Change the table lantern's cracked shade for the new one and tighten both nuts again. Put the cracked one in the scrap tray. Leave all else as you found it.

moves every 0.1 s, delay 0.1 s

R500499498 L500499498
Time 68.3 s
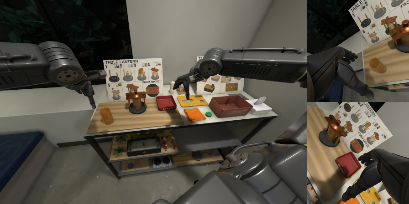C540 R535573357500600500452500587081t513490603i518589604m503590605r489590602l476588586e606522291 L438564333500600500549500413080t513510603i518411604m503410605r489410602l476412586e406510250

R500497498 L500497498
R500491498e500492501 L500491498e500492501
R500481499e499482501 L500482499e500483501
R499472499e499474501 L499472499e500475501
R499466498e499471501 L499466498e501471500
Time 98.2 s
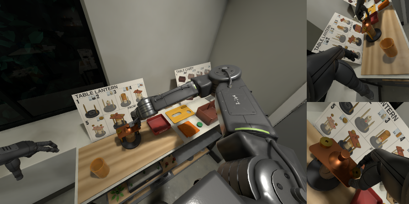C540 R477614341500600498446502584018t513518604i513561605m506537559r492534553l481535546e561544333 L402596286500600500451500413080t513511603i520411604m505410605r491466555l482467550e377546193

R501498500502573499500m500500502r500500502l500500501e412450488
R502498500502573498500m500500502l501498503e412450478
R502497500501569498500l501499502e422459473
R502496500501559498500m500500501r500500501e438472474
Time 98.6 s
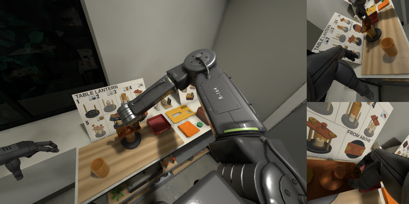C540 R477614341499600499523502597018t513518604i513561605m506537561r492534555l481534548e536530331 L402596286500600500451500413080t513511603i520411604m505410605r491466555l482467550e377546193

R501497500501545499500l500500501e457484480
R501498500501527499500
hold
hold
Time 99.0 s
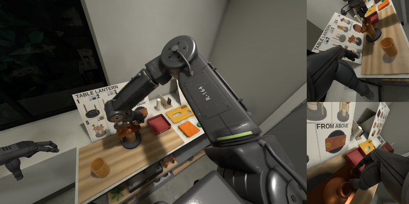C540 R477613341499600501571500570018t513518604i513561605m506537562r492534555l482533550e520523325 L402596286500600500451500413080t513511603i520411604m505410605r491466555l482467550e378546193

hold
hold
R501499499499498500500t500504500i500497500
R502499498499496500500t500505500i500496500
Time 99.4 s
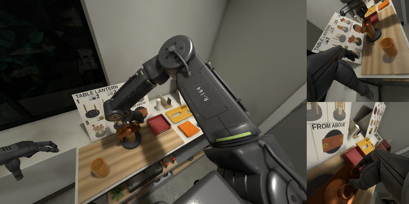C540 R477613341500600501574500568018t513518604i513560605m506537562r492534555l482533550e519523324 L402596286500600500451500413080t513511603i520411604m505410605r491466555l482467550e377546193

R502499499500493500500t500505500i500496500
R502499499500489500500t500504500i500501500
R502500499500480500500t500503499i501497499
R502500499500468500500t500507498i501491498m500500499r500500498l501500499
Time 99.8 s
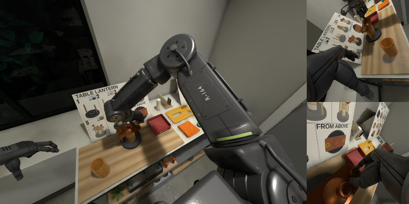C540 R477613341500600500567500574013t513522605i513560605m506537562r492534555l482533550e520522324 L402596286500600500451500413080t513511603i520411604m505410605r491466555l482467550e377546193

R502500500500454501500t500512497i501486497m500500497l501500498e523487501
R502499500500443501500t500512497i501487497r500500497e537492506
R502499499500436500500t500513496m500500497l500500498e557509516
R502499498500434500500m500500497r500500498l500500498e576531524
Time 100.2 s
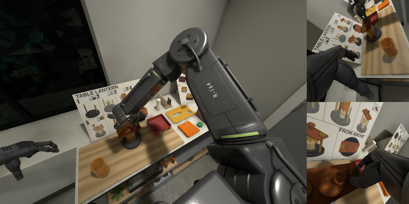C540 R477613341500600500523500597011t514523604i512556605m506537559r492534553l482533548e526519325 L402596286500600500451500413080t513511603i520411604m505410605r491466555l482467550e377546193

R501500499500433500500r500500498e586546523
R502499499500433501500i502488497m500500497r500500498l500500498e588555515
R502499500500433501500e580554506
R502499500501434502500t500511497m500500498r500500498l500501498e566543498
